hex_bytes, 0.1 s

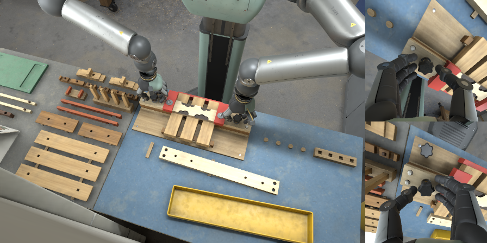R -146 971 596, 1 100 0, 99 -1 15, 38, tips 0 -28 145, 23 27 147, 0 28 147, -23 27 146. L 185 968 494, 0 100 -1, -98 0 -21, 38, tips 0 29 145, 23 -27 146, 0 -27 147, -23 -27 146. Base. Camera 1064, -3 90 44, 100 3 0

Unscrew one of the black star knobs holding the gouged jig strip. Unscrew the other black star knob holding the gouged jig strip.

8018047FB811802ACDB238008008008008008008008008008008008007FB8048047F3805ACBB37800800800800800800800800800800800800800800800
